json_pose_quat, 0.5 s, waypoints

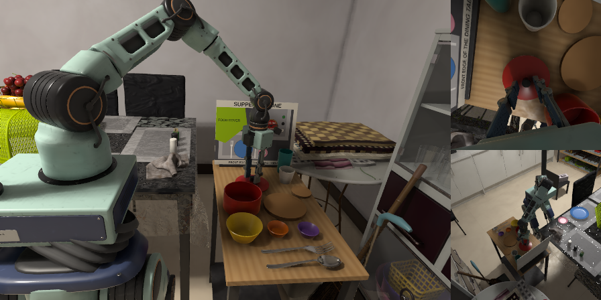R 322 -460 785, -1 0 -100, -84 -54 0, 38. Base. Camera -494 -247 1248, 91 -12 -41, -10 -99 6
{"arm": {"position": [0.322, -0.460, 0.785], "rotation": [0.001, -0.876, 0.482, 0.004], "gripper": 0.038}, "base": [0.000, 0.000, 0.000]}

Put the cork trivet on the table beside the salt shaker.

{"arm": {"position": [0.283, -0.501, 0.811], "rotation": [0.000, -0.872, 0.489, 0.003], "gripper": 0.078}}
